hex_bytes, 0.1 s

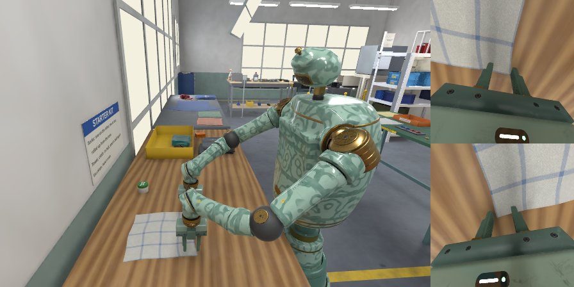R -102 689 916, -3 100 -1, -100 -3 -7, 38. L -74 692 686, -1 100 -1, 100 1 7, 39. Base. Camera 1518, 1 36 93, 100 -2 0

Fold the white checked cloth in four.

8017F581D7F47F27FFA737FE7FE81E813814801A56800800800
